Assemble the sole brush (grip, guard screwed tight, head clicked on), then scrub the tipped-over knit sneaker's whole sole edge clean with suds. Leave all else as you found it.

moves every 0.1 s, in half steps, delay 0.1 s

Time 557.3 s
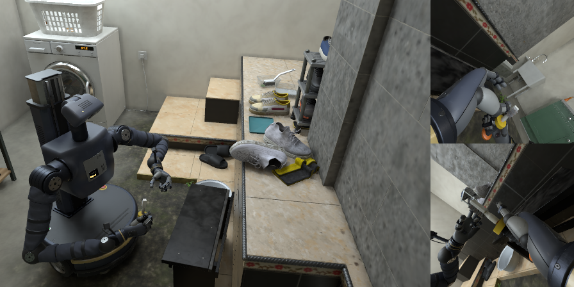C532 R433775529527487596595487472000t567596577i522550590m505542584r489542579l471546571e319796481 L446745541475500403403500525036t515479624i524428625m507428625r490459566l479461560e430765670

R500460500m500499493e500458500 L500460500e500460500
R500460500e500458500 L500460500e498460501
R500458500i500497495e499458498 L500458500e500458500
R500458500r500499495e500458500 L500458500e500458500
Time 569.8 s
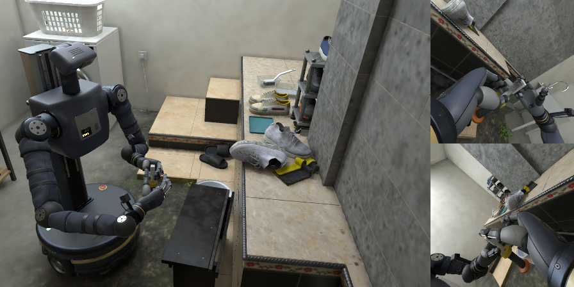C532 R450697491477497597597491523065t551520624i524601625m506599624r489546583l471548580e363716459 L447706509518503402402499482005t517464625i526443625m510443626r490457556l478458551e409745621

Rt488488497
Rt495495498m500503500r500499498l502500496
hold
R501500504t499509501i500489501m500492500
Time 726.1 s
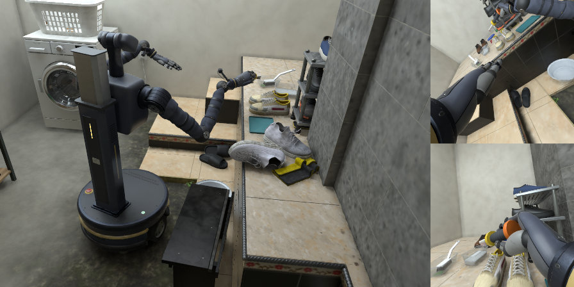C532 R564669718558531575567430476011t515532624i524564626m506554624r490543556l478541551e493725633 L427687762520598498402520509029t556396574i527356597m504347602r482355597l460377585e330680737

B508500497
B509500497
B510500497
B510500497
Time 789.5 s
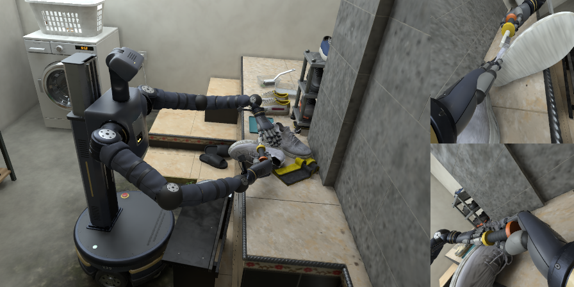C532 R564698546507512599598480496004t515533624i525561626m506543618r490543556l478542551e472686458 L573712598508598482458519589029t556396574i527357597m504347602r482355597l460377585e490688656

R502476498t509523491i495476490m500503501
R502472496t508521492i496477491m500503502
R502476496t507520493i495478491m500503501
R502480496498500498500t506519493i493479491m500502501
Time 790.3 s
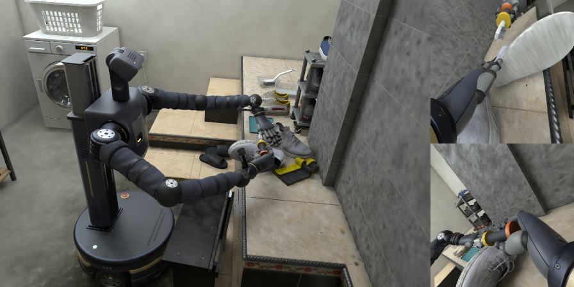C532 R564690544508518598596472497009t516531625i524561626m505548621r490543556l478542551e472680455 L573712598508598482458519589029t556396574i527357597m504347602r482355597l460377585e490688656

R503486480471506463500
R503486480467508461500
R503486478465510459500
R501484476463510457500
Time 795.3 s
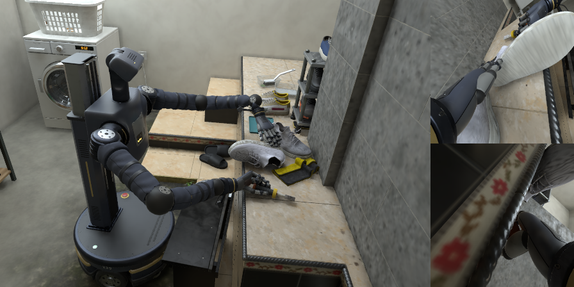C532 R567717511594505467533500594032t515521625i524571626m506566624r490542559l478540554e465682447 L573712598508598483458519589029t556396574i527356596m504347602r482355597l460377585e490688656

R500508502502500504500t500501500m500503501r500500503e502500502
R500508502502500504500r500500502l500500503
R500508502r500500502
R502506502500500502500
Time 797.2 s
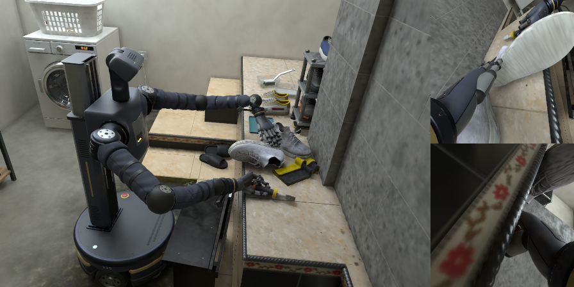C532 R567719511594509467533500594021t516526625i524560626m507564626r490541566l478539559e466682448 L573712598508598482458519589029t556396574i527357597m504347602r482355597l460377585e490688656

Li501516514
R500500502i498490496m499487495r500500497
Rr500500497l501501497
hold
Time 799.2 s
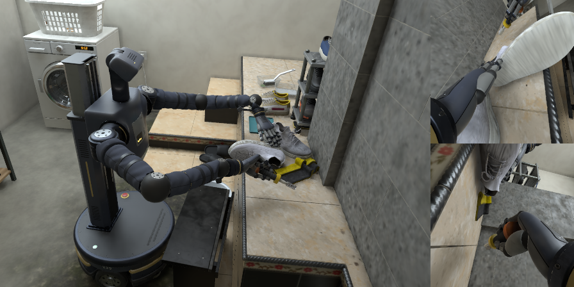C532 R567698512588543480534473590014t516531624i524559625m504562625r490543556l478542550e463664443 L573712598508598483458519589029t556396574i527356597m504347602r482355597l460377585e490687656

R504456500549498531500
R504454506551498531500
R504458510553498534500t501533485
R504460516553498534500
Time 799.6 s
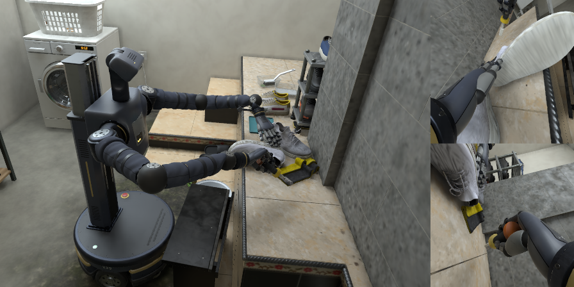C532 R566689514575566502541451577014t516531624i524559625m504562625r490543556l478542550e461654443 L573712598508598483458519589029t556396574i527356597m504347602r482355597l460377585e490687656

R501462520555498534500
R501470526557498534500
R501480530557498534500 Li501516515
R503490536555496534500
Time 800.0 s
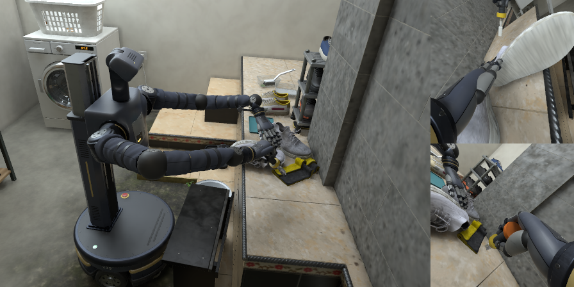C532 R566681519556576533555436553014t515531624i524559625m504562625r490543556l478542550e462644447 L573712598508598483458519589029t556396574i527356597m504347602r482355597l460377585e490687656

R503494538555496532500
R505498536555496532500
R509506536555496532500 Li501516514
R511508536553496530500
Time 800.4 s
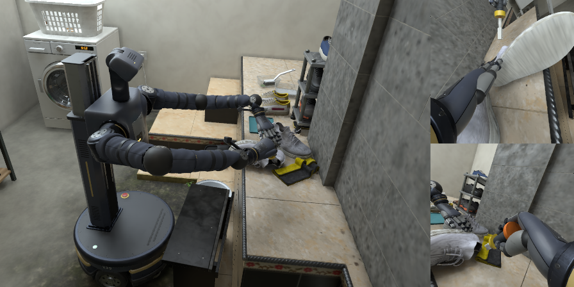C532 R565679528536566566570435527014t515531624i524558625m504562625r490543556l478542550e466645451 L573712598508598483458519589029t556396574i527356597m504347602r482355597l460377585e490687656

R511512534551494527500
R513514530549494525500
R515516530547494523500
R515516528543494521500
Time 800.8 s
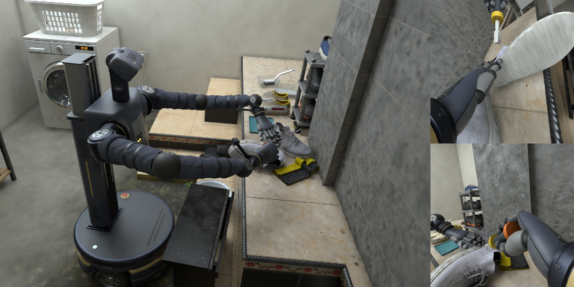C532 R567680537521542588583445507014t515531624i524558625m504562625r490543556l478542550e472653455 L573712598508598483458519589029t556396574i527357597m504347602r482355597l460377585e490687656

R515516526539494519500t501533485m502482491
R513514522536494517500
R513514520532494515500
R510510514522496511500m497482492
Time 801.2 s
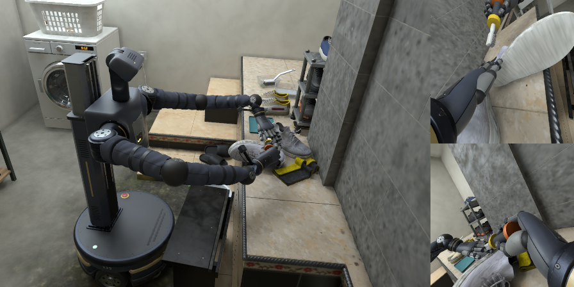C532 R569682543512516598591458496015t513531624i524558624m508563625r490543556l478542550e477663461 L573712598508598483458519589029t556396574i527357597m504347602r482355597l460377585e490687656

R506506508510498504500
Rt509533486i497489495m497480491
hold
hold
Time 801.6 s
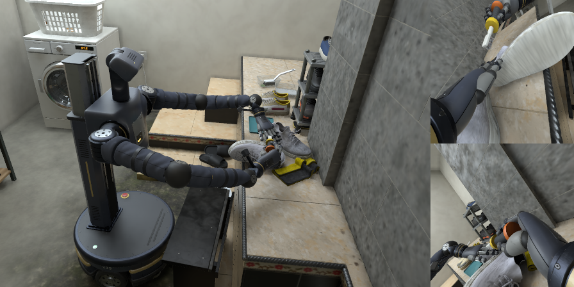C532 R570683544509506599592462494014t509531623i524557624m507564625r490543556l478542550e479667464 L573712598508598483458519589029t556396574i527357597m504347602r482355597l460377585e490687656

hold
R502504502502500508500t510533485 Li500515514
R502508502503498518500
R502510502503496528500
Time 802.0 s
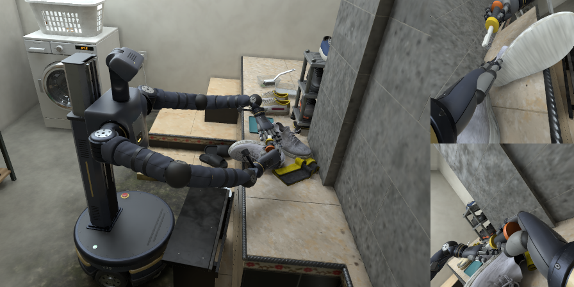C532 R570683545509505599593465494014t510531624i523557624m509564625r490543556l478542550e479666464 L573712598508598482458519589029t556396574i527357597m504347602r482355597l460377585e490687656

R502514504505494536500t510533485
R502514504505494540500
R502516504505494540500
R502514504505494538500
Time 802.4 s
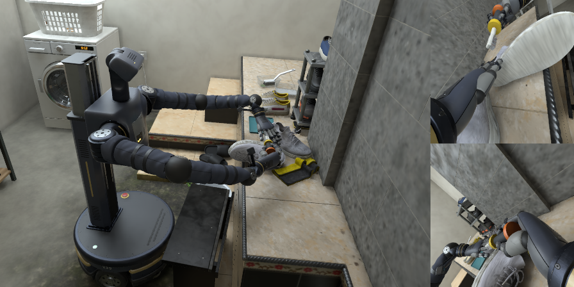C532 R570686545504503600599489497015t513531624i524558624m509564625r490543556l478542550e479661465 L573712598508598483458519589029t556396574i527356596m504347602r482355597l460377585e490687656

R502516502505494536500 Li501516514
R500518504503496522500e504494508
R500522506
R500526504t508533485i497486494
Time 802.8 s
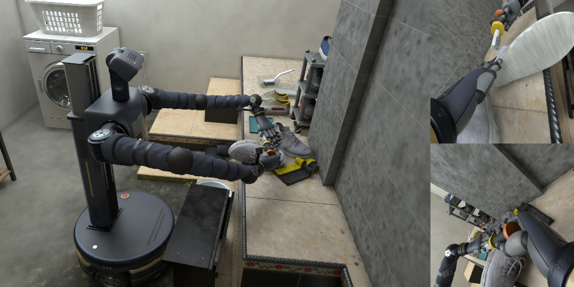C532 R570689546499500600599513501015t515531624i524559624m509563625r490543556l478542550e480656468 L573712598508598483458519589029t556396574i527357597m504347602r482355597l460377585e490687656

R498524506
R498518506
R500516504 Li501515514
hold
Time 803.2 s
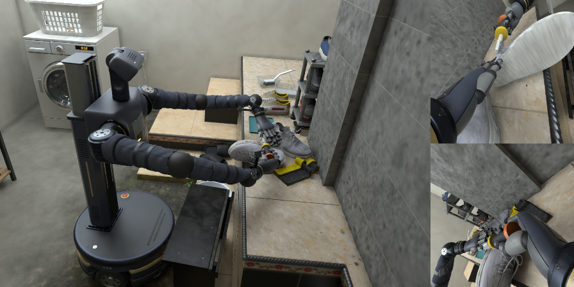C532 R569693547499500600599513501015t518531624i524559625m508562625r490543556l478542550e480660468 L573712598508598482458519589029t556396574i527357597m504347602r482355597l460377585e490687656

Rt502533485
R500502502
hold
hold
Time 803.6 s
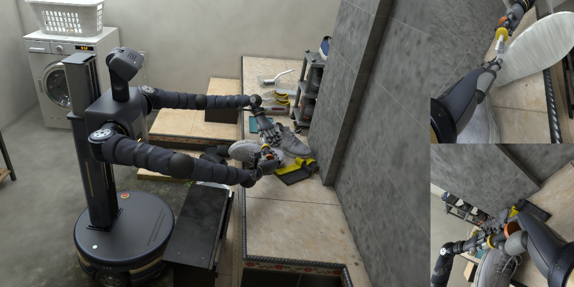C532 R569694547499500600599513501015t519531624i524560625m508562625r490543556l478542550e481661468 L573712598508598483458519589029t556396574i527356597m504347602r482355597l460377585e490687656

R502500500494500490500
R500498500491502482500
R500498500489504476500t501533485
R502500500487504470500
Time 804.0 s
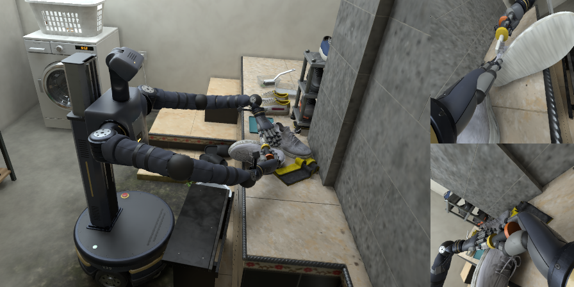C532 R569694547500503600600506500015t519531624i524560625m508562625r490543556l478542550e480662467 L573712598508598482458519589029t556396574i527356597m504347602r482355597l460377585e490687656

R502498500485504468500
R502500498485504468500t499533485m497482491
R500502500485504468500
R500504500487504472500
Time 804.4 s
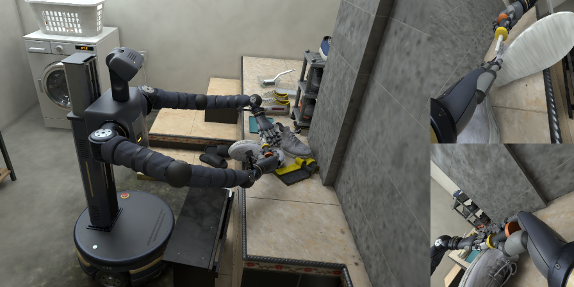C532 R569693547505511599598482497015t520531624i524560625m508562625r490542556l478542550e479667464 L573712598508598483458519589029t556396574i527356597m504347602r482355597l460377585e490687656

R498512502490502484500
R498518502t498532486 Li501516514
R498520504
R496520504t496531487 Li501516514
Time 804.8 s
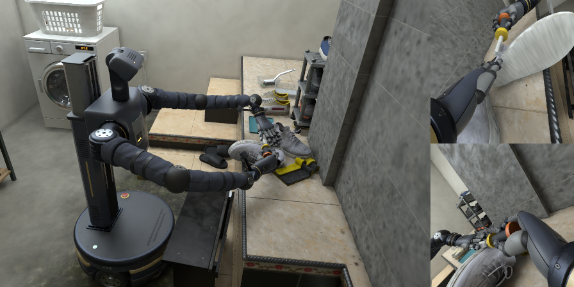C532 R568694547508514599595468497015t520532624i524561625m507562625r490542556l478542550e478672463 L573712598508598483458519589029t556396574i527356597m504347602r482355597l460377585e490687656

R492516502e498498494
R488514502494502502500e496494490
R482512501494502500500e489498482
R476510501494502498500t495530486i497482493m498480490r500501499e483506476 Li501515513
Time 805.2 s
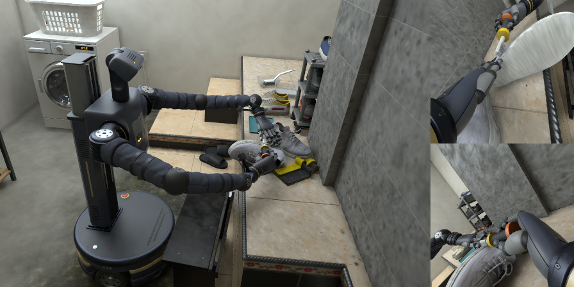C532 R567695547509513599595468495015t520533624i524562625m507563625r490542557l478542550e477673461 L573712598508598482458519589029t556396574i526357597m504347602r482355597l460377585e490688656

R474510499494502496500e481514473
R474508499494502496500
R474508499494502494500 Li501515514
R472506497496502494500
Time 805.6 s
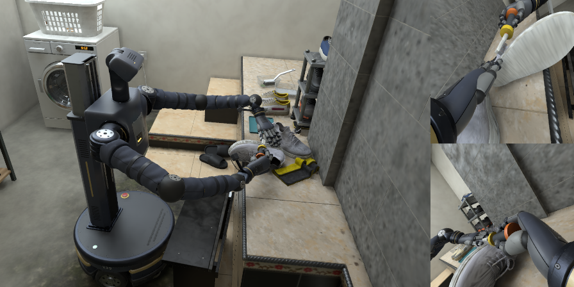C532 R562695547513512598593464492014t517533624i525561625m503564625r490542556l478542550e473677456 L573712598508598483458519589029t556396574i527357596m504347602r482355597l460377585e490688656

R470506499496502494500t498529487m502478489
R472504499496500494500
R472506501496500494500
R470506501496500492500 Li501515514
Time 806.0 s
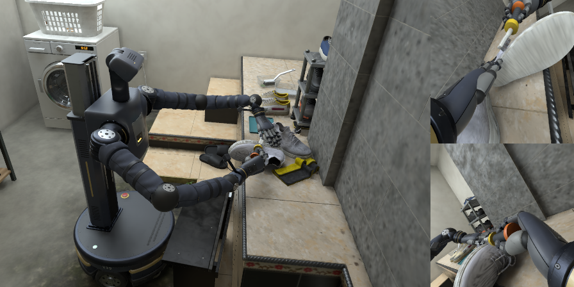C532 R556694545518511598590458488014t516533624i525561625m504564625r490542556l478542550e469683452 L573712598508598483458519589029t556396574i527357597m504347602r482355597l460377585e490688656

R470506501496502490500
R472508501498502486500
R470510501500502484500
R470512501500502484500
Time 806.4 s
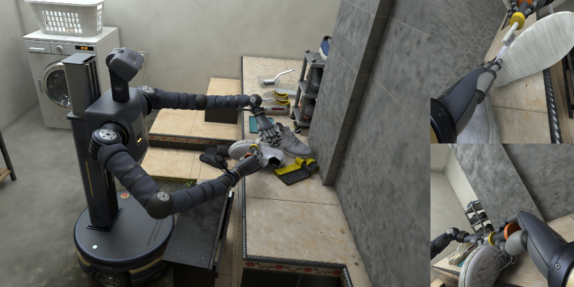C532 R551694545523508597585449484014t515533624i525561625m504564625r490543556l478542550e464690449 L573712598508598483458519589029t556396574i527357597m504347602r482355597l460377585e490688656

R472512503498502486500
R472510503498502488500
R474510503498500490500e490506494
R480510503498498494500e494500496
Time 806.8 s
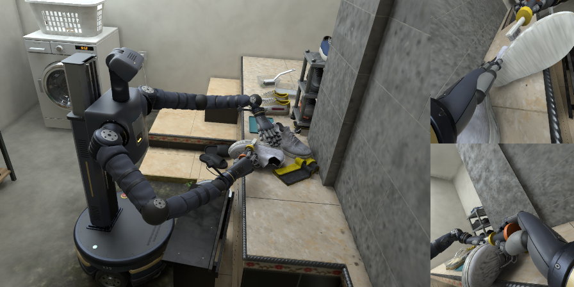C532 R545695544528503596577439479014t515533624i525561625m504564625r490543556l478542550e461696448 L573712598508598482458519589029t556396574i527357597m504347602r482355597l460377585e490688656

R490508504498498498500e498498498
R496508504e500496498
R498508506e502492498
hold
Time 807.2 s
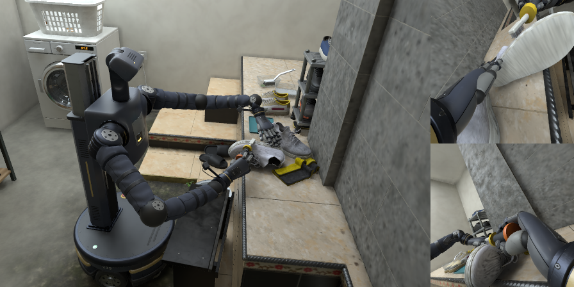C532 R543695544530500595574436477014t514533624i525560625m504564625r490543556l478542550e460697448 L573712598508598482458519589029t556396574i527357597m504347602r482355597l460377585e490687656

Li500514513
hold
hold
R498506504t499529487i495482493m501477488
R496504504
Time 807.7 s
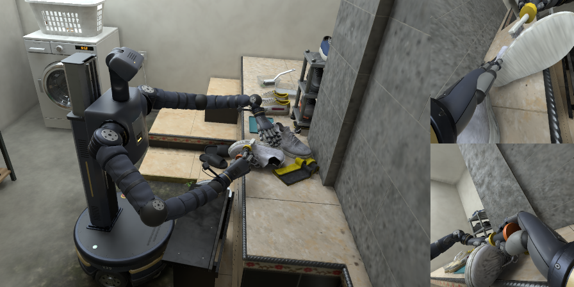C532 R543695544530500595573436477014t514533624i525560625m504565625r490543556l478542550e460697448 L573712598508598482458519589029t556396574i527357597m504347602r482355597l460377585e490687656

R494502504496496502500t500529487m500477489
R494504504t502530487i496483493m496479491
R492506504496498500500t504530487i497484494m494481492
R490510504496500496500t506530487i497485494m493480491
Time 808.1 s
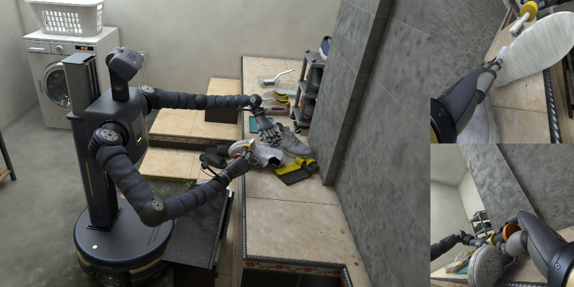C532 R541694544530499595573435477015t510532623i523559625m511566625r490543556l478542550e459697447 L573712598508598483458519589029t556396574i527357597m504347602r482355597l460377585e490687656

R486512504498502494500m496478490
R482512503498502492500t507529488m498476489
R480514503498502488500
R480516503500502488500
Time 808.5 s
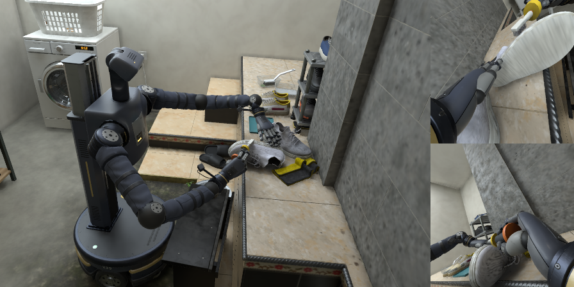C532 R538694544533496594566430474015t510533623i523559625m505566625r490543556l478542550e458699448 L573712598508598482458519589029t556396574i527357597m504347602r482355597l460377585e490687656

R484516504500500490500t508529488m502474487
R488514502498498494500
R492504502
R496492500
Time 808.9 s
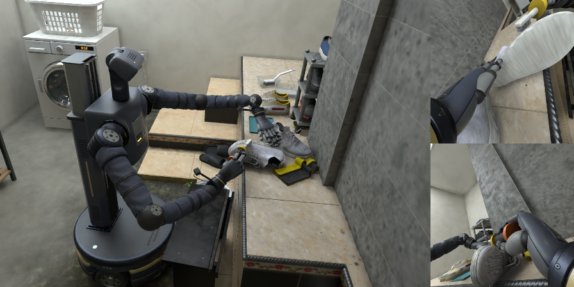C532 R535696544535491593559425471014t512533623i523559625m505566625r490543556l478542550e457703449 L573712598508598482458519589029t556396574i527357597m504347602r482355597l460377585e490687656

R500478496m500475488
R502468490496496506500
R505462478
R509456466
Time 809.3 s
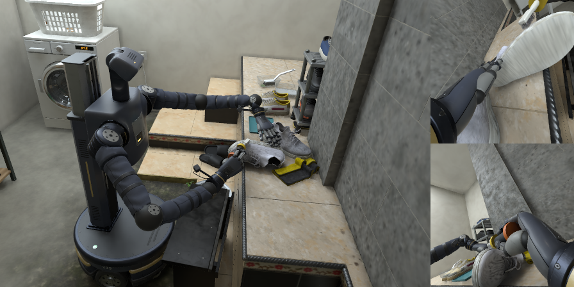C532 R535690542533494594562426473013t516532624i522558624m502562625r490543556l478542550e456700446 L573712598508598482458519589029t556396574i527357597m504347602r482355597l460377585e490687656

R513454452t501531486e489460472
R516454444500500502500e487456470 Li500514512
R514454442e483460472
R514456444t499531486e483464476
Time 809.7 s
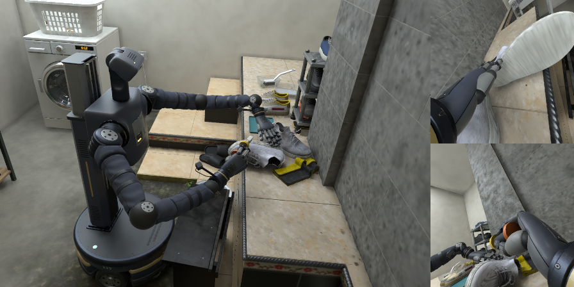C532 R537680531533494594562426474013t517532624i522558624m502561625r490543556l478542550e453692440 L573712598508598482458519589029t556396574i527357597m504347602r482355597l460377585e490687656

R513464454e487470482 Li500514513
R511476468 Li500515513
R507488482
Rt498531486m503479488 Li500514513
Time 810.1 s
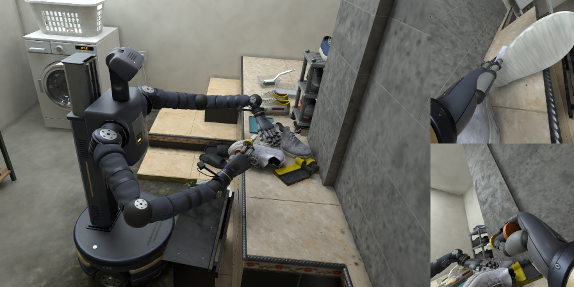C532 R539673522533494594563427474013t517532624i522558624m502561625r490543556l478542550e450686436 L573712598508598483458519589029t556396574i527357597m504347602r482355597l460377585e490687656

R502502500
hold
Ri498488495m500481490
Li500515514
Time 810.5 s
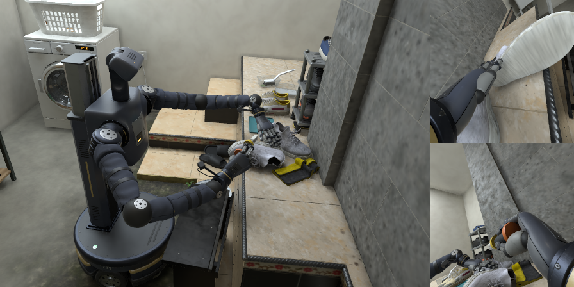C532 R540673522533494594562426474014t512530624i522557624m506563625r490543556l478542550e450685435 L573712598508598483458519589029t556396574i527357596m504347602r482355597l460377585e490687656

hold
Li500515515
Rt507532487i499490496 Li500515514
hold
